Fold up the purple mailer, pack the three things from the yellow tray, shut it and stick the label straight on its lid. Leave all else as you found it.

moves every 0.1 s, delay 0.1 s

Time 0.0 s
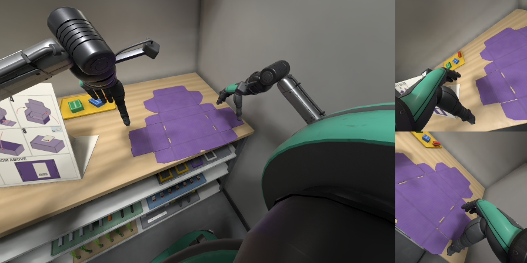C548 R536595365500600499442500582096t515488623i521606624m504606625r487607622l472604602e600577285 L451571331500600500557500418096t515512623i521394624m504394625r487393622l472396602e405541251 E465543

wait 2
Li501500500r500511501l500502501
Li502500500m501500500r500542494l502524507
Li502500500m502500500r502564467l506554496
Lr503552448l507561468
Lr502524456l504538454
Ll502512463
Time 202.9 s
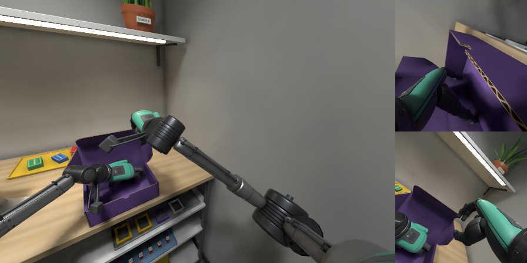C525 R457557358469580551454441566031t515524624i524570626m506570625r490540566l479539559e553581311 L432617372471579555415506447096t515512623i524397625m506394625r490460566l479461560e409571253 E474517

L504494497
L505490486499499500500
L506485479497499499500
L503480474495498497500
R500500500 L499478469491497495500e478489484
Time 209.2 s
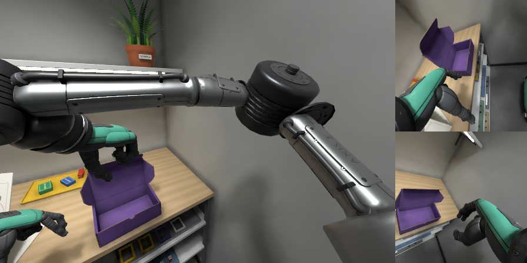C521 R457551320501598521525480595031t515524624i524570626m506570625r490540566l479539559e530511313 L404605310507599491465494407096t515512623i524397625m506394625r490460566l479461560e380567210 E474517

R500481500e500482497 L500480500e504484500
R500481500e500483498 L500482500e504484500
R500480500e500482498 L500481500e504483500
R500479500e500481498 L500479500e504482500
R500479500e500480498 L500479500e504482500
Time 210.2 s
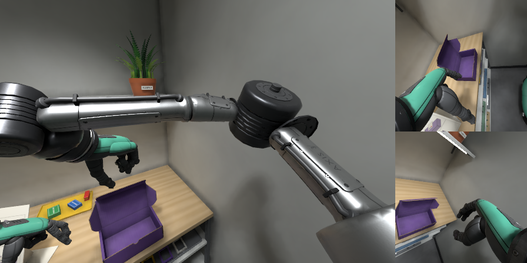C518 R453554326501598521524480595031t515524624i524570626m506570625r490540566l479539559e528515317 L401608316507599491465494407096t515512623i524397625m506394625r490460566l479461560e382574216 E474517

Le503498501
hold
hold
hold
hold
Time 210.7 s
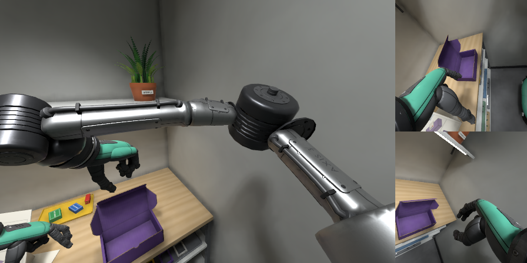C518 R453556326501598521524480595031t515524624i524570626m506570625r490540566l479539559e528515317 L401611316507599490465493407096t515512623i524397625m506394625r490460566l479461560e383576216 E474517

hold
B501501496
B504504488
B508507478
R498500502 B511509469
B514511460
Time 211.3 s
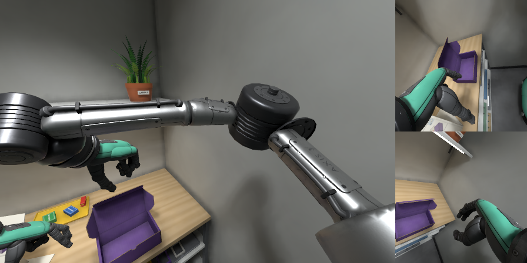C518 R453556326501598521524479595031t515524624i524570626m506570625r490540566l479539559e527515318 L400610316507599491465494407096t515512623i524397625m506394625r490460566l479461560e382576217 E474517

B517514452
B519516444
B521517438
B524519432
L500499501 B526520428
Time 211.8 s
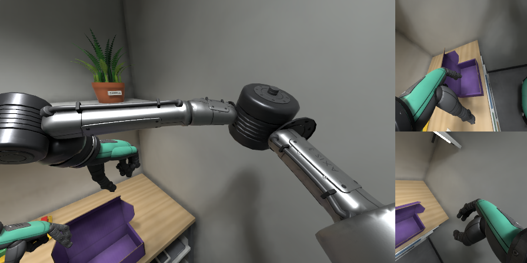C518 R453556327501598521524479595031t515524624i524570626m506570625r490540566l479539559e528515317 L401610316507599491465494407096t515512623i524397625m506394625r490460566l479461560e383576217 E474517

B527521424
B528522421
B529522419
B529522419
B528522420
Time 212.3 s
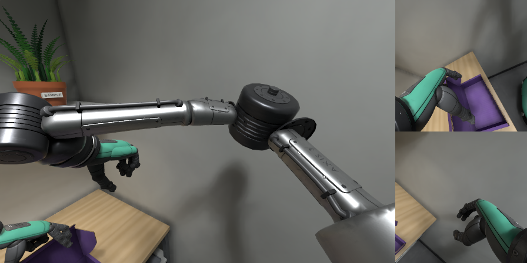C518 R453556327501598521524479595031t515524624i524570626m506570625r490540566l479539559e528515317 L401610316507599491465494407096t515512623i524397625m506394625r490460566l479461560e383576217 E474517

B527521422
B527520425
B525520429
B523519434
B521517441
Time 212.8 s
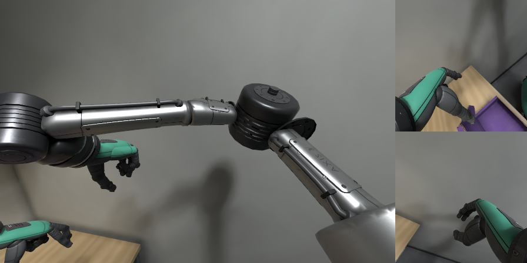C518 R453556326501598521524480595031t515524624i524570626m506570625r490540566l479539559e528515317 L401610316507599490465494407096t515512623i524397625m506394625r490460566l479461560e383576216 E474517

B518515448
B515513455
B513510463
B510508472
B506505482
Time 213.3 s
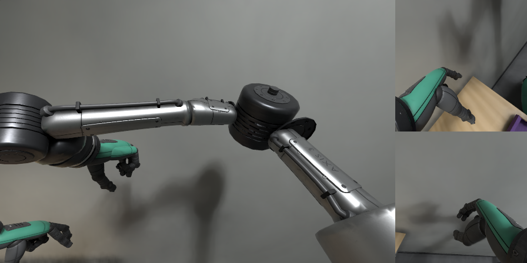C518 R453556326501598521524480595031t515524624i524570626m506570625r490540566l479539559e528515317 L401610316507599490465494407096t515512623i524397625m506394625r490460566l479461560e383576216 E474517

B503503492
hold
hold
hold
hold
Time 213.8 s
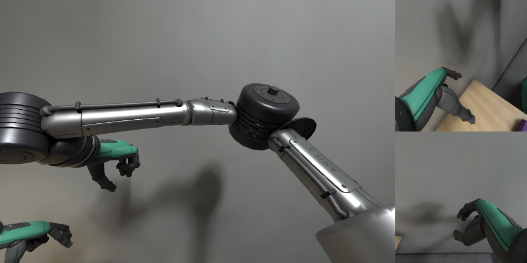C518 R453556327501598521524480595031t515524624i524570626m506570625r490540566l479539559e528515317 L401610316507599490465494407096t515512623i524397625m506394625r490460566l479461560e383576217 E474517

hold
hold
hold
hold
E503501
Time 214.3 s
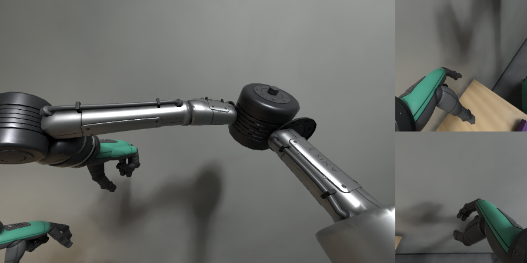C518 R453556326501598521524480595031t515524624i524570626m506570625r490540566l479539559e528515317 L401610316507599490465494407096t515512623i524397625m506394625r490460566l479461560e383576216 E474517

E518506
E544515
E575525
E605535
E630543
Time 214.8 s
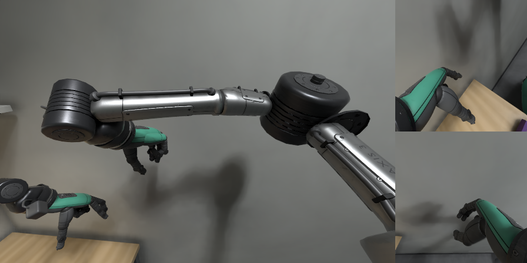C522 R474554334506598520543480588031t515524624i524570626m506570625r490540566l479539559e546513309 L421609335505599489447494416096t515512623i524397625m506394625r490460566l479461560e383574241 E486521

E648548
E658551
E658551
E649549
E631543
